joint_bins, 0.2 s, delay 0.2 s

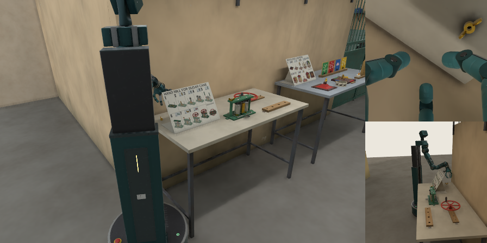R joints 10 24 93 -32 -75 -129, 589 -152 136, 28 -8 -96, -46 86 -21, 44, tips 0 -31 153, 26 15 152, -26 15 153. Torso joints 718. Base. Camera -1264 -126 797, 91 -9 -41, -11 -99 -3

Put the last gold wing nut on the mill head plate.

128 129 113 126 113 136 77 128 128 128 128 128 128 128 128 128 128 128 128 128
